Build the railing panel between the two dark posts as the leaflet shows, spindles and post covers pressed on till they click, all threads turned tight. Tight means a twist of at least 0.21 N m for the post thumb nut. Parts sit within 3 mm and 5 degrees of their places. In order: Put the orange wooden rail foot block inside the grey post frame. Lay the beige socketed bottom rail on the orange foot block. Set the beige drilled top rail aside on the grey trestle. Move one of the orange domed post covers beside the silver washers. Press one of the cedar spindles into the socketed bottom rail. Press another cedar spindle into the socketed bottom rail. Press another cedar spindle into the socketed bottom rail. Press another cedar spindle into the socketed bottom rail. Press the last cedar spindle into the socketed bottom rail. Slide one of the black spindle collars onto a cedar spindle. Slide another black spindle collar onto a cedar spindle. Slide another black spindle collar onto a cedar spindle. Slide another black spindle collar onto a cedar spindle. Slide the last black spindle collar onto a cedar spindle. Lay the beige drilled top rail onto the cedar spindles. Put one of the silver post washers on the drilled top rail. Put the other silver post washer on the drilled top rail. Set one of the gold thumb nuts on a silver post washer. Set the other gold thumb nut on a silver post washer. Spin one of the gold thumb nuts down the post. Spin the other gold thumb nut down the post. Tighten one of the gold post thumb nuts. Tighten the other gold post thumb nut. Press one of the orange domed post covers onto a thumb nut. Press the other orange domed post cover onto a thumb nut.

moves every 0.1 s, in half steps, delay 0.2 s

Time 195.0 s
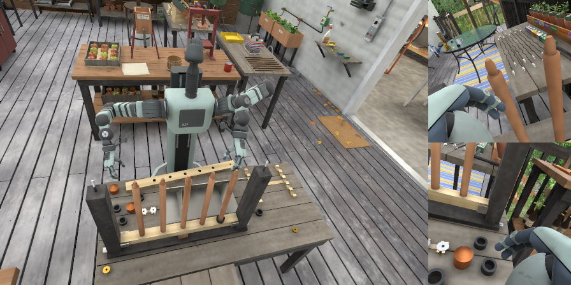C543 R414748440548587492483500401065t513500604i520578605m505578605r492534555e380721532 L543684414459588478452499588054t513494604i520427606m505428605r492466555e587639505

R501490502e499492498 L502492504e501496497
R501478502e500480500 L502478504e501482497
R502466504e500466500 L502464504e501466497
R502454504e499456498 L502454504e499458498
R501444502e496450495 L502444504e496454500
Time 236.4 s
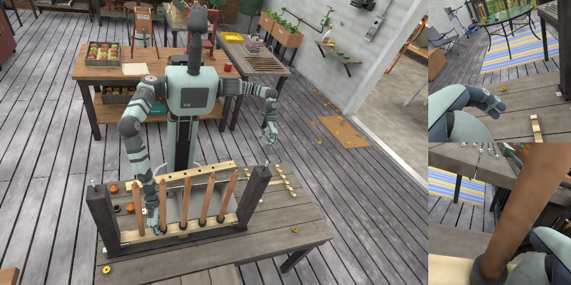C543 R480765376546588490479499402035t512515605i520563605m505562605r491536547e435666435 L607714491462587468436500577053t513494605i520428605m505428605r492467555e592686588

R498496501
R498494501i500501500m500501500
R498490501t500499500i500501500m500501500
R499484503t500497500i500503500m500503500
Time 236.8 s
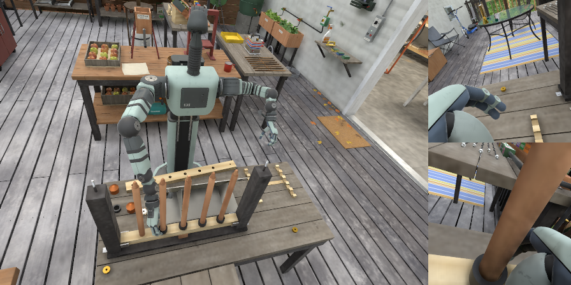C543 R480765376546588490479499402038t512513605i520565606m505564605r491536547e435666435 L607714491462587468436500577053t513494605i520428605m505428605r492467555e592686588

R499466503t500493500i500506500m500507500r500499502
R497448504t500491500i500509500m500509500r501498505
R487432515t500491500i500509500m500510500r501498506
R475428530r501499505
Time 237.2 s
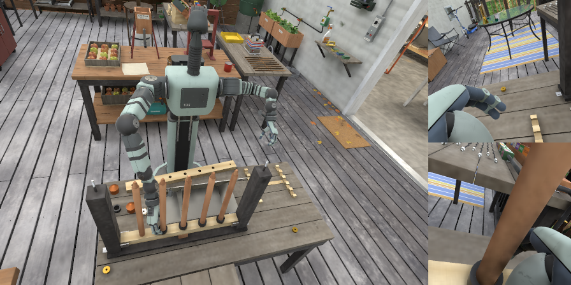C543 R480760376546588490479499402046t512509605i520569606m505568605r491536548e434662435 L607714491462587468436500577053t513494605i520428605m505428605r492467555e592686588

R457438552501502497500r500500504e434444521
R440460569
R423494571500500496500
R413522563
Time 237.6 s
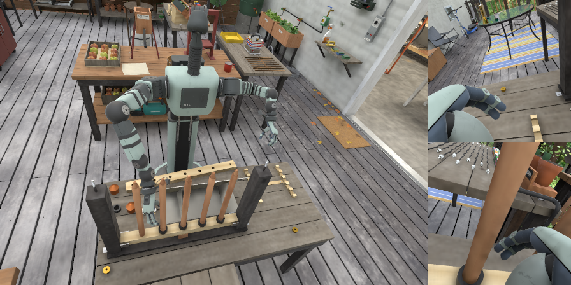C543 R473747384546588489478500403061t512502605i520576606m505576605r492534554e425649438 L607714491462587468436500577053t513494605i520428605m505428605r492467555e592686588

R401544553500502496500
R397552544499502494500
R393556541497502495500
R393554541497502495500
